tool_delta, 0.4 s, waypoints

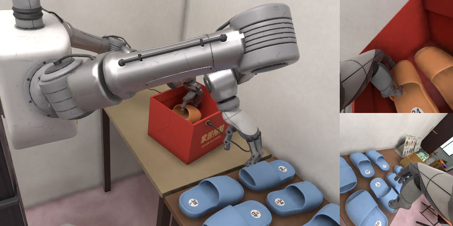R 266 580 702, 0 100 0, 76 0 -65, 64, tips 12 11 134, 25 91 135, 7 91 135, -12 91 132. L 153 728 1162, -22 97 -7, -70 -21 -69, 37, tips 13 -15 132, 17 -88 136, 7 -48 68, -11 -46 60. Base. Camera 1619, 5 55 84, 100 -9 0

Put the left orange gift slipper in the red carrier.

R500500500500500501501t500500500i500500500m500500500r500500500 L506488556501501500485t497496500i500505500m500500500r500501501 B500500500
